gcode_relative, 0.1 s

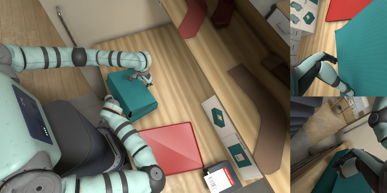R 332 28 83, 27 0 -96, 4 100 1, 0, tips 11 39 100, 21 41 105, 3 41 105. L 508 61 98, -26 44 -86, -58 64 50, 81, tips 13 11 103, 18 -86 105, 3 -89 105. Base. Camera 281 -315 912, 23 33 -92, 85 -53 2

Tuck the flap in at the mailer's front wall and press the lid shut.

T1 G91 G1 X2.3 Y-0.1 Z4.7 A-0.2 B0.9 C0.0 S0.0
T2 G91 G1 X0.4 Y0.1 Z1.1 A1.2 B0.0 C-1.4 S80.6
T2 M100 (index) 0.0 -1.1 -1.1
